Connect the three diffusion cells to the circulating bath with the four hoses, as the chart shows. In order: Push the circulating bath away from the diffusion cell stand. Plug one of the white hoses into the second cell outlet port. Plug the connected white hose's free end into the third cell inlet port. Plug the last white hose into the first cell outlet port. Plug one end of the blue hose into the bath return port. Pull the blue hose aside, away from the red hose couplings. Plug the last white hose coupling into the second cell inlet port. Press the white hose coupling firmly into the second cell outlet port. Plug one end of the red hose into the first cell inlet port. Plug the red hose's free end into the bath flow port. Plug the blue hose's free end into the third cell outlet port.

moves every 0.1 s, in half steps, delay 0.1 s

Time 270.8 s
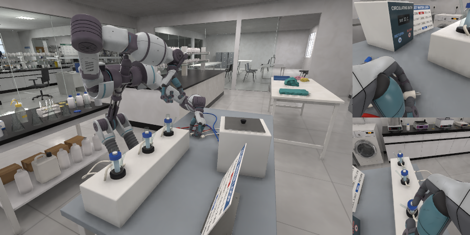C519 R500559480541587473419521444019t525531633i526586635m509555592e411481453 L523627523456586476452500588003t524460633i527428635m509446587e524612670

Lm500500496
Lt500495499m500500496
hold
Lm500499497
Lt500494498i501506498
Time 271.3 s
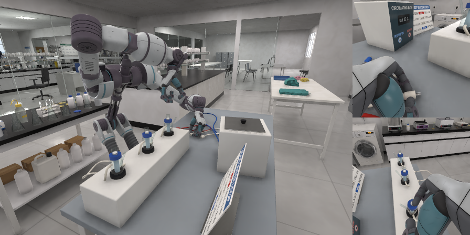C519 R500559480541587473419521444019t525531633i526586635m509555592e411481453 L523627523456586476452500588004t524461633i527428635m509445581e524612670

Lt500493498i501507497m500499498
L500500500t501491497i502509496
R504498495506496502500t499504500i500496500 L500478500t501490496i502510495
R510496487511490504500t499505500 L500450500t501489496i502511495
R515494478519484505500i500496500 L497422503503496503500
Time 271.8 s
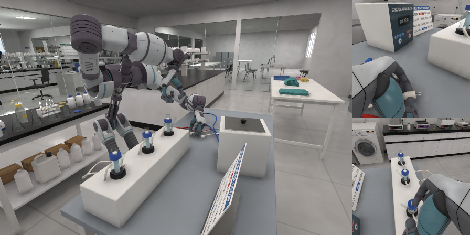C519 R500558480540588476420521443016t524532633i526584635m509555592e411482453 L523624523456586476452500588004t524460633i528428635m509444579e524612670

R519494473526480506500i500497500 L491410507506492507500
R520494471528476507500 L486408514510486513500t502489495i502511494
R523492470528476507500t500498500i500500501 L482412519516478519500
R524492471527476508500t501501499i501497499m500500499 L480418524519474523500
R527494470528474507500t501500500i500499500m500500501e485524483 L477420525519472523500e528472472
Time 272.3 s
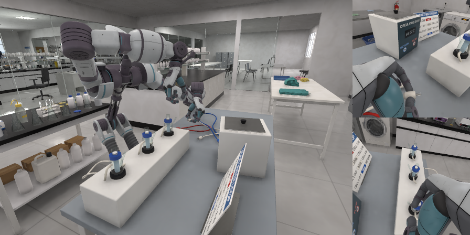C519 R505557474536593504430530435012t524535633i526580635m509555592e404488446 L520602527450583477441487580003t524460633i528429635m509444579e531604666

R527494470528474507500t500501499i500498499m500499500 L475420520519472523500
R526494467526474506500t500505498i500495498m500500497 L473416513520472521500
R528494466526474506500t500501501i500501501m499500500 L473412504520472521500
R531498465526474506500t500500501m500500501 L474410496521470519500
R534500462526474506500 L476410490521470519500
